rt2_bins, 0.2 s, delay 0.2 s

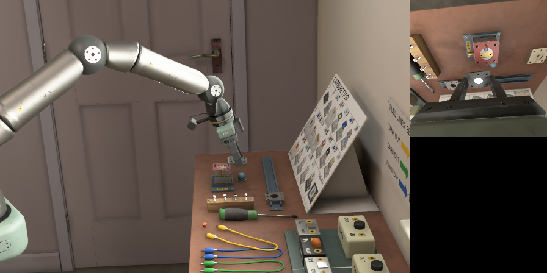R 763 -95 89, 27 -18 -95, 57 82 0, 49. Base. Camera -308 -1557 845, 51 78 -35, 82 -56 -5

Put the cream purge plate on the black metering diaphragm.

0 124 135 122 128 128 128 142 128 128 128
